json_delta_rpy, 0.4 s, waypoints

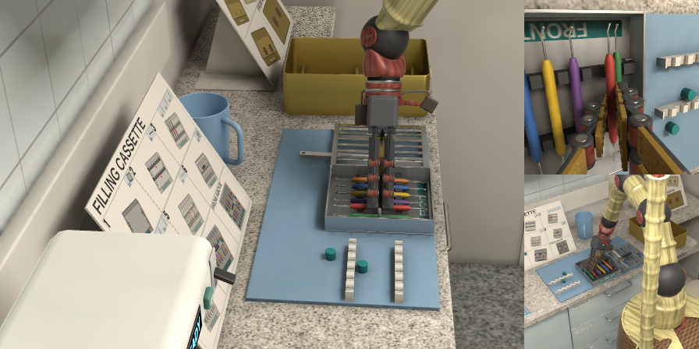R 596 -183 49, 11 43 -90, 23 87 44, 9. Camera 934 1060 884, -9 -85 -52, -99 13 -4

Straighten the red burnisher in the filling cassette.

{"arm": {"position": {"x": -0.3, "y": -0.2, "z": -0.7}, "rotation": {"roll": 3.5, "pitch": -1.2, "yaw": 0.0}, "grip": 0.05}}
